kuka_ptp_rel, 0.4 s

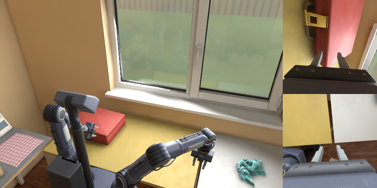R joints -65 -15 -99 84 -26 85 -36, 279 -542 203, 0 10 -100, 1 -99 -10, 44. L joints 84 -20 74 146 -42 -12 122, 390 228 120, 72 -2 -69, 69 -3 72, 50. Torso joints 419. Base. Camera -674 -630 1245, 78 35 -52, 39 -92 -3

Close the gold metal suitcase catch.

R: PTP_REL {A1 -0.13, A2 -0.07, A3 -0.07, A4 -0.04, A5 -0.07, A6 0.04, A7 0.04}
L: PTP_REL {A1 -30.24, A2 5.81, A3 -28.86, A4 -1.86, A5 -8.23, A6 11.32, A7 3.13}
L: GRIP(29.7)
